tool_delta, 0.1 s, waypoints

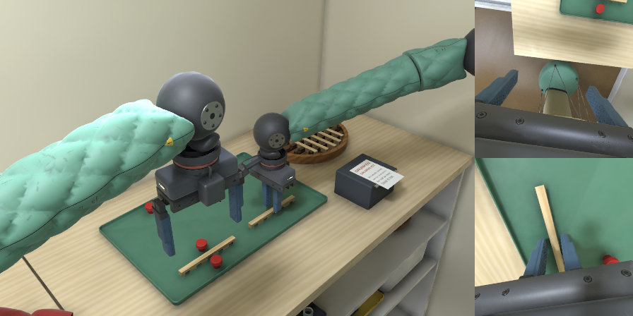R 60 733 922, 0 100 0, -67 0 74, 23. L -70 472 537, 0 100 0, 81 0 59, 110. Camera 769, -2 54 84, 100 4 0

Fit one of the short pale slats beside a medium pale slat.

R499500509500500500500 L500500500500500500500
